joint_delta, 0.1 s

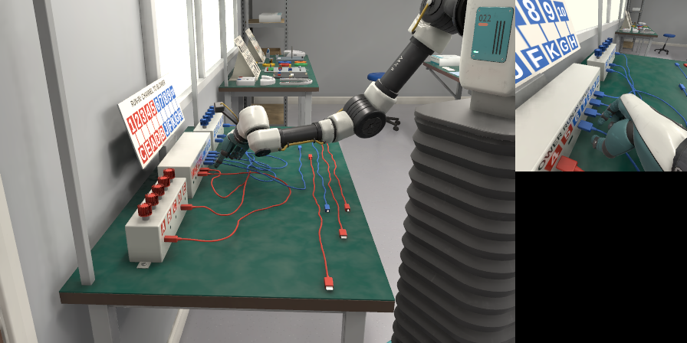R joints 19 24 67 -25 -76 131, 478 -571 45, 48 -28 -83, -51 -86 0, 10, tips 14 29 124, 15 65 125, 6 43 73, -10 40 66, -21 40 59. Torso joints 387. Base. Camera 953 681 507, -41 -84 -35, -90 44 -1

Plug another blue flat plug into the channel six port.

R493502505499509499500t500500500i499501500m500500501r500500500l500499501 B500500500
